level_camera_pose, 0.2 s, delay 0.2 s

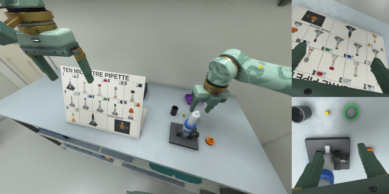R 241 347 270, 0 100 0, 100 0 -6, 58. L -228 165 252, 0 100 0, -99 0 11, 110. Base. Camera 485, 0 70 71, 100 0 0
R560587318500600500600500494058 L443541313500600500401500511110 B500500500

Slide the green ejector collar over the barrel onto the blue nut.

R568597326500600500573500568058
